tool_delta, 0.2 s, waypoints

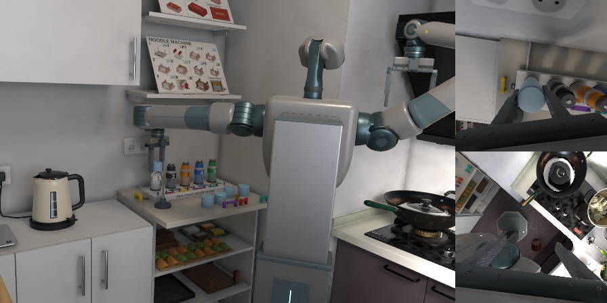R 648 83 1476, 0 100 0, 94 0 -35, 128. L -328 513 2014, -1 100 1, 58 0 82, 59. Base. Camera 651, 1 19 98, 100 -6 0

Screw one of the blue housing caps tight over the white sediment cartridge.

R500500500 L499500504500499571485 B500500500
